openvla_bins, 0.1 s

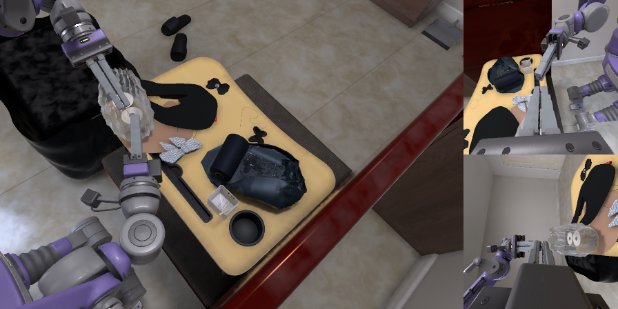R -195 -64 571, -21 -85 49, -14 52 84, 5. L -227 -108 582, 46 85 25, -78 52 -34, 2. Camera 943, 11 -47 -88

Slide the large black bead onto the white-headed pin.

127 126 129 128 128 128 22 128 128 128 128 128 128 0
